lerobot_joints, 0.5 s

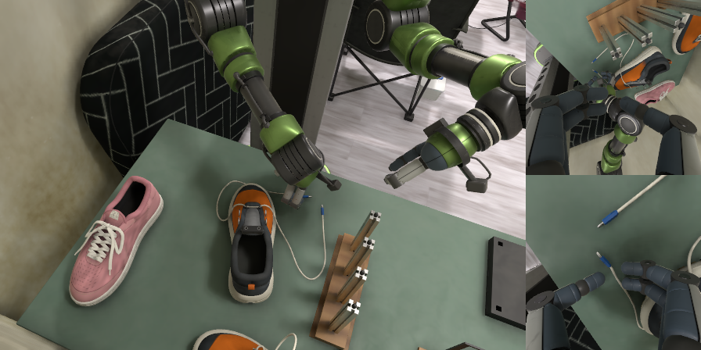R joints -43 10 68 35 -98 60, 331 92 19, 0 0 -100, 94 -33 0, 20, tips 0 -19 129, 12 18 130, -12 18 130. L joints 30 -9 122 60 -95 139, 410 235 264, 1 -46 -89, 81 -52 28, 15, tips 0 17 130, 12 -15 130, -12 -15 130. Torso joints 773. Base. Camera 810 71 790, -55 -8 -83, -22 98 4
{"right_j1.pos": -42.5, "right_j2.pos": 9.9, "right_j3.pos": 67.9, "right_j4.pos": 34.7, "right_j5.pos": -97.7, "right_j6.pos": 60.5, "right_grip.pos": 16, "right_thumb_x.pos": 0.0, "right_thumb_y.pos": -19.2, "right_thumb_z.pos": 129.1, "right_index_x.pos": 11.5, "right_index_y.pos": 18.1, "right_index_z.pos": 130.5, "right_middle_x.pos": -11.5, "right_middle_y.pos": 17.6, "right_middle_z.pos": 130.4, "left_j1.pos": 29.8, "left_j2.pos": -8.5, "left_j3.pos": 122.4, "left_j4.pos": 59.8, "left_j5.pos": -95.5, "left_j6.pos": 139.4, "left_grip.pos": 12, "left_thumb_x.pos": 0.0, "left_thumb_y.pos": 16.6, "left_thumb_z.pos": 129.9, "left_index_x.pos": 11.5, "left_index_y.pos": -15.0, "left_index_z.pos": 130.4, "left_middle_x.pos": -11.5, "left_middle_y.pos": -15.3, "left_middle_z.pos": 130.2, "t1.pos": 772.8, "forward.pos": 0.0, "left.pos": 0.0, "turn_left.pos": 0.0}

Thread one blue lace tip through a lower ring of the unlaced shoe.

{"right_j1.pos": -43.7, "right_j2.pos": 11.9, "right_j3.pos": 61.9, "right_j4.pos": 32.6, "right_j5.pos": -97.1, "right_j6.pos": 54.1, "right_grip.pos": 16, "right_thumb_x.pos": 0.0, "right_thumb_y.pos": -19.2, "right_thumb_z.pos": 129.0, "right_index_x.pos": 11.5, "right_index_y.pos": 18.1, "right_index_z.pos": 130.4, "right_middle_x.pos": -11.5, "right_middle_y.pos": 17.7, "right_middle_z.pos": 130.3, "left_j1.pos": 29.7, "left_j2.pos": -8.6, "left_j3.pos": 122.4, "left_j4.pos": 59.8, "left_j5.pos": -95.5, "left_j6.pos": 139.4, "left_grip.pos": 12, "left_thumb_x.pos": 0.0, "left_thumb_y.pos": 16.5, "left_thumb_z.pos": 129.9, "left_index_x.pos": 11.5, "left_index_y.pos": -15.3, "left_index_z.pos": 130.3, "left_middle_x.pos": -11.5, "left_middle_y.pos": -14.8, "left_middle_z.pos": 130.5, "t1.pos": 772.8, "forward.pos": -0.1, "left.pos": 0.2, "turn_left.pos": 0.0}
